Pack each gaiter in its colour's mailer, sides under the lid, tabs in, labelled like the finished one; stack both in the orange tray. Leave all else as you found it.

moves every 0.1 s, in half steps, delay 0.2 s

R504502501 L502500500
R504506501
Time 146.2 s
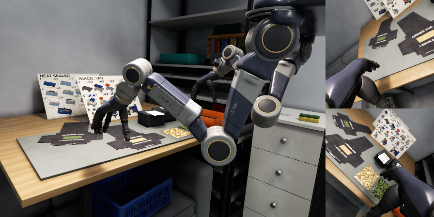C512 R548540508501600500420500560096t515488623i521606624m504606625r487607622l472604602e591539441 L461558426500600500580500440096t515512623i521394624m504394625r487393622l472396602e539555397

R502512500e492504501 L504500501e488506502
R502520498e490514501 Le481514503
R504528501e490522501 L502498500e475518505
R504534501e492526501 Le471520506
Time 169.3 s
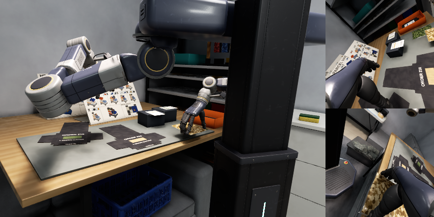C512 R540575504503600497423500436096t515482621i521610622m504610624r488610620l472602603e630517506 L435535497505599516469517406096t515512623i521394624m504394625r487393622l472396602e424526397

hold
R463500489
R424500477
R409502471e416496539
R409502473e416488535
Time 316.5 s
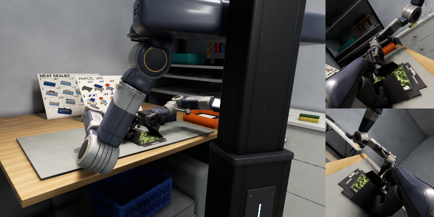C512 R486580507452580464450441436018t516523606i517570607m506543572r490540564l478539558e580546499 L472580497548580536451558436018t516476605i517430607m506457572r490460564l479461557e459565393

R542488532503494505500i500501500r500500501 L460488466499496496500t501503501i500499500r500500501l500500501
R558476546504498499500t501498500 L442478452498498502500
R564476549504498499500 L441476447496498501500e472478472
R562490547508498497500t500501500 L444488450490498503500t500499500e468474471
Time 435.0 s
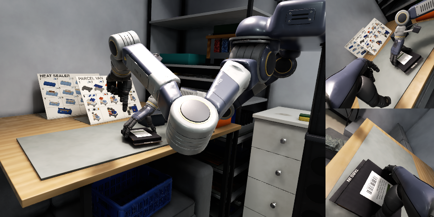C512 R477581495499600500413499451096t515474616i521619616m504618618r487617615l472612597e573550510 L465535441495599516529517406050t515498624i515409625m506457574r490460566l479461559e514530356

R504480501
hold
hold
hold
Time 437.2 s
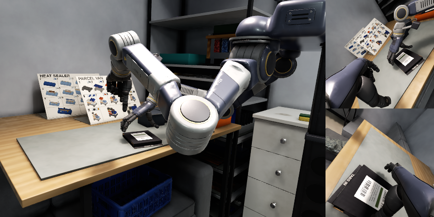C512 R477578495500600500412500453096t515464607i521630607m504630608r488631605l470624584e573550510 L465535441495599516529517406050t515498624i515409625m506457574r490460566l479461559e514530356

R504506501500502500500
R504506501500504500500
R504512501
R504520499
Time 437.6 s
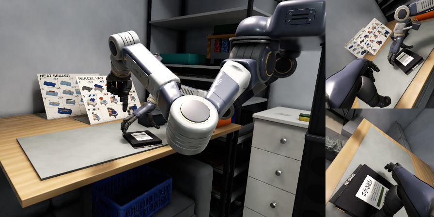C512 R478579495501600500410501455096t515464607i521630607m504630608r488631604l470624584e574550510 L465535441495599516529517406050t515498624i515409625m506457574r490460566l479461559e514530356

R504526501
R502526500
R502522500
R502518500
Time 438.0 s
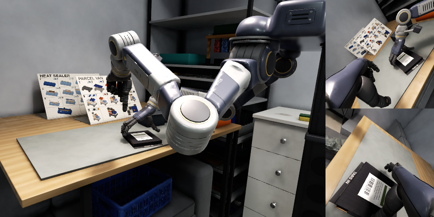C512 R478584495501600500410501456096t515464607i521630607m504630608r488631604l470624584e575551509 L465535441495599516529517406050t515498624i515409625m506457574r490460566l479461559e514530356

R504516501
R504514499
R502510500
R502504500
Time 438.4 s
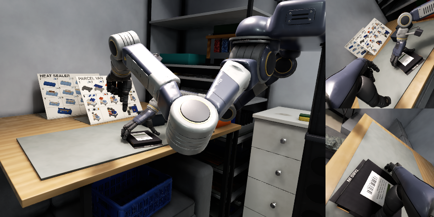C512 R478587495501600500410501456096t515464607i521630607m504630608r488631604l470624584e575552509 L465535441495599516529517406050t515498624i515409625m506457574r490460566l479461559e514530356

hold
Rt500502503i500497503m500498503r500497503l501497503
Rt500509508i500488509m500489509r500489509l502490510
Rt500512510i500487510m500488510r500488510l502489511
Rt500505505i500488509m500488509r500488509l501495505
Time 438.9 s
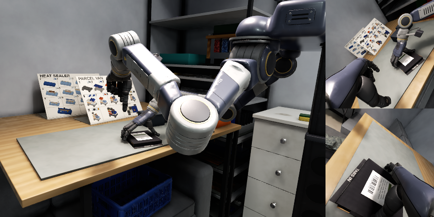C512 R478588495501600500410501456096t515465608i521628609m504629609r488630606l470622587e575552509 L465535441495599516529517406050t515498624i515409625m506457574r490460566l479461559e514530356

Rt500503501i500499500m500502498r500497502l500502498
hold
Rt500505501i500498500m500502497r500499500l500502498
Rt500509506i500495503m500497502r499500500l500499501
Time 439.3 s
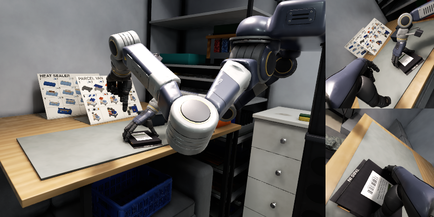C512 R478587495501600500410500456096t515468612i521621615m504621616r488620614l472614595e575552509 L465535441495599516529517406050t515498624i515409625m506457574r490460566l479461559e514530356

Rt499507505
R502502500r500499500
hold
R502502500
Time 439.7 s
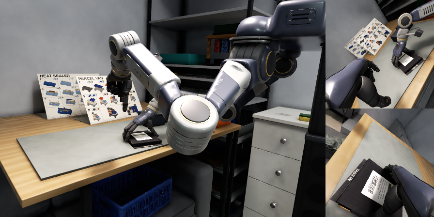C512 R478587495501600500410501456096t515471613i521621614m504621616r487621613l472612596e575552509 L465535441495599516529517406050t515498624i515409625m506457574r490460566l479461559e514530356

R502502500500500502500t499506503i500494503m500497501l499499501
Rt499507503i499493503
R502500500
Rt499507504i500492504m500496502r500499501
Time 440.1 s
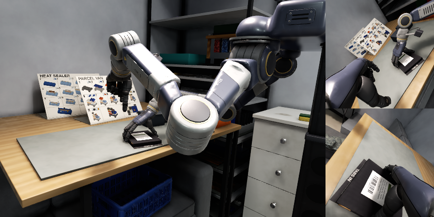C512 R478587495500600500410500456096t515473614i521621615m504620616r488620613l472612597e575552508 L465535441495599516529517406050t515498624i515409625m506457574r490460566l479461559e514530356

R502500500500500502500
Rt499508504m500495502r500498501
Rt499509504i499491504r500497501
hold
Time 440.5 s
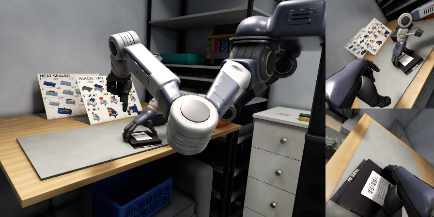C512 R478587495500600500410500456096t515473615i521620615m504620617r488620614l471612597e576552509 L465535441495599516529517406050t515498624i515409625m506457574r490460566l479461559e514530356

Rt499511504i499490504m500495501
hold
Rt499512505i500489505m500494501r501497501
hold
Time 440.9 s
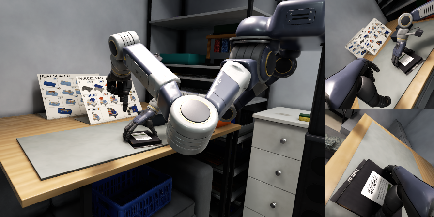C512 R478587495500600500410500456096t515474615i521620615m504619617r488619614l471612597e576552509 L465535441495599516529517406050t515498624i515409625m506457574r490460566l479461559e514530356

Rt499513506i500488506m500494502
hold
Rt499515506i500486506m500494502r500497502
R502502500
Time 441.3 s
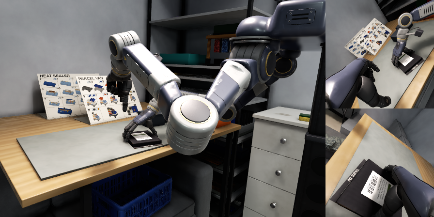C512 R478587495500600500410500456096t515474616i521620616m504619617r488619614l471612597e575552509 L465535441495599516529517406050t515498624i515409625m506457574r490460566l479461559e514530356

R502500500
Rr500495502
R502498500
R502496500
R502496500
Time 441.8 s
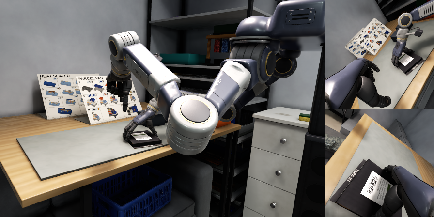C512 R478586495500600500410500456096t515474616i521619616m504618618r488618614l471612597e575552509 L465535441495599516529517406050t515498624i515409625m506457574r490460566l479461559e514530356

R502494500
R502492500
R502490500t498514505m501494501
R504486501
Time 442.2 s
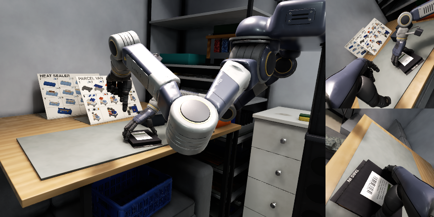C512 R478585495500600500410500456096t516475616i521619616m504618618r488618614l471612597e575552509 L465535441495599516529517406050t515498624i515409625m506457574r490460566l479461559e514530356

R504480501
R502476500
R502472500
R504470501
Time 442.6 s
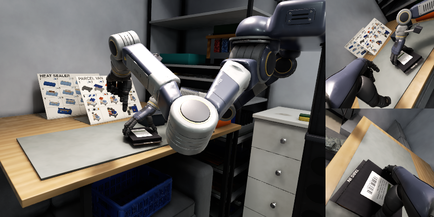C512 R477581495500600500410500456096t516475616i521620616m504618617r488619614l471612597e574551509 L465535441495599516529517406050t515498624i515409625m506457574r490460566l479461559e514530356

R502478500t497512505m500493502r501494503
hold
hold
hold
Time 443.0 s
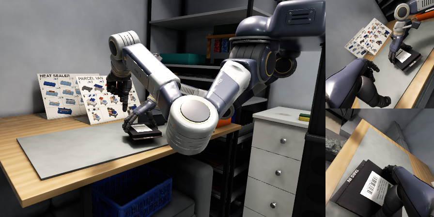C512 R477576495500600500410500456096t515475616i521619616m504618618r488618615l471612597e573550510 L465535441495599516529517406050t515498624i515409625m506457574r490460566l479461559e514530356

Rt499512505i499487505r500493503
R509492507e500494512
R529464526500496500500
R546440547
R557438556500496500500
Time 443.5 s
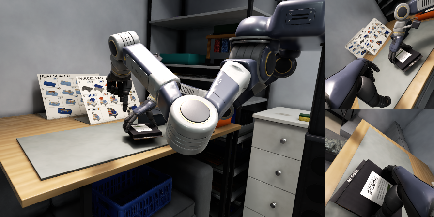C512 R479575496500600500410500455096t516474616i521619616m504617618r488618615l471612597e574550512 L465535441495599516529517406050t515498624i515409625m506457574r490460566l479461559e514530356

R562450561500496500500
R565468568498494500500
R569484572498492498500
R570496574500492498500
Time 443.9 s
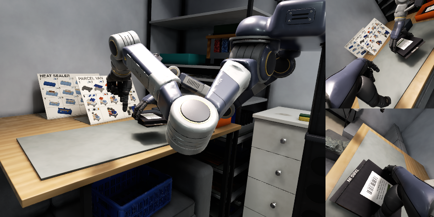C512 R490562509499600500412499452096t516474616i521619616m504617618r488618615l471612597e580551518 L465535441495599516529517406050t515498624i515409625m506457574r490460566l479461559e514530356

R572500575500492498500
R572500575500492498500
R573502573500494498500
R571502572500494500500
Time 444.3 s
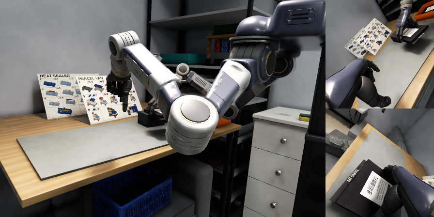C512 R505561525500600499415499447096t516474616i521619616m504617618r488617615l471612597e587554524 L465535441495599516529517406050t515498624i515409625m506457574r490460566l479461559e514530356

R571500572500494500500
R571500572498494498500
R570500574498494498500
R570500574500492498500
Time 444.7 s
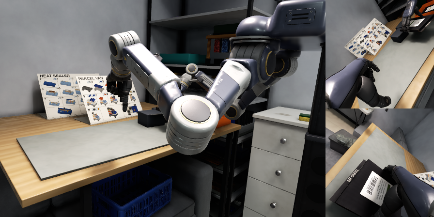C512 R521561542500600499418499443096t516474616i521619616m504617618r488617615l471612597e595555529 L465535441495599516529517406050t515498624i515409625m506457574r490460566l479461559e514530356

R571502572500492498500e536484543
R571500572500494500500e553476554
R573500573500494500500e563470557
R571500572500494498500e563462555
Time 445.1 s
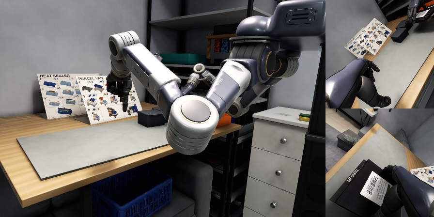C512 R536561558501600499421500439096t516475616i521619616m504617618r488617615l471612597e603552538 L465535441495599516529517406050t515498624i515409625m506457574r490460566l479461559e514530356

R571502572500494498500e561456553
R569502572500492500500e562448551
R569502572500490500500e558442546
R571506572t497512504i501487505m500493502r500493503e543448536
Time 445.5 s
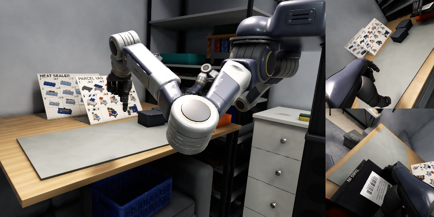C512 R551561574501600499424500435096t516475616i521619616m504617618r488617615l471612597e618543549 L465535441495599516529517406050t515498624i515409625m506457574r490460566l479461559e514530356

R571510572500496500500e527458526
R569516570500496500500e515460522
R558518559500496498500
R532512531
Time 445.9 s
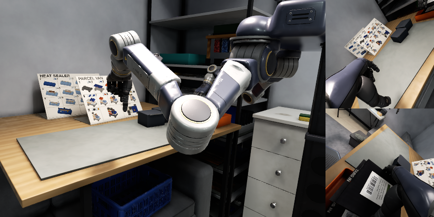C512 R566562591501600498428499431096t516475616i522619616m504617618r488617615l471612597e625534555 L465535441495599516529517406050t515498624i515409625m506457574r490460566l479461559e514530356

R509504507502498500500
hold
hold
Rm500492502r501492503
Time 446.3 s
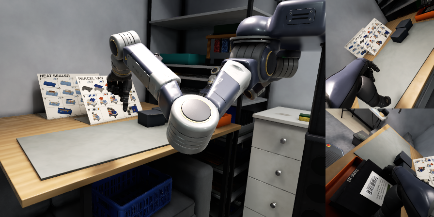C512 R572564597501600498429500430096t516475616i522619616m504617618r488617615l471612597e626531557 L465535441495599516529517406050t515498624i515409625m506457574r490460566l479461559e514530356

hold
R500502498
hold
R501502496
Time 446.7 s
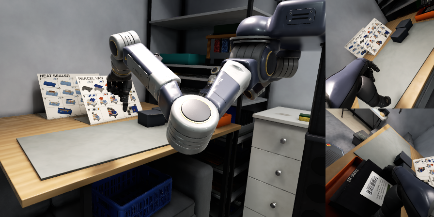C512 R572564597501600499429500430096t516475616i522619616m504617618r488617615l471612597e626531557 L465535441495599516529517406050t515498624i515409625m506457574r490460566l479461559e514530356

hold
hold
R504530503
R505560505
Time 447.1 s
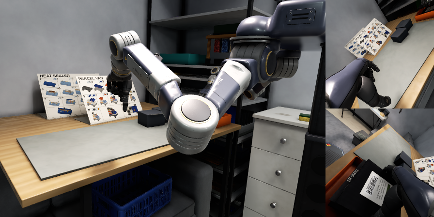C512 R572564597501600499429500430096t516475616i522619616m504617618r488617615l471612597e626532556 L465535441495599516529517406050t515498624i515409625m506457574r490460566l479461559e514530356

R504562503
R504546501500498500500
R502530498
R500516498
